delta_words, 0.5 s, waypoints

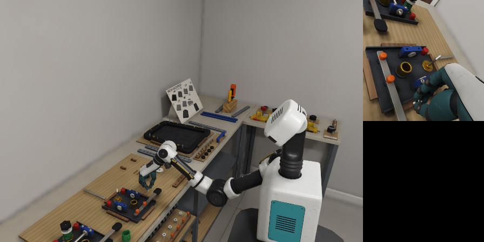R -149 879 1130, 0 100 0, -98 0 -21, 1, tips 15 37 124, 24 51 126, 7 55 126, -10 42 60, -22 40 54. Base. Camera 1773, 1 42 91, 100 -2 0

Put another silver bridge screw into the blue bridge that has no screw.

R left 90 up 8 near 90 cw 1 close 1t500506498i499499498m499497499r500500500l500500500 B500500500
